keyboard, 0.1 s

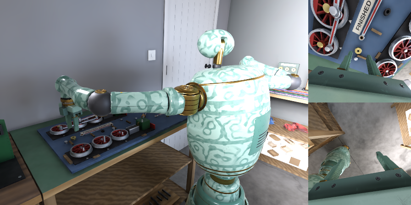R 623 376 1293, 0 100 2, 88 -1 48, 98. L -388 427 830, 1 100 0, 84 -1 -55, 42. Base. Camera 508, 0 33 94, 100 -1 0

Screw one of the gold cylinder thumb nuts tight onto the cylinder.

L> f5 s1
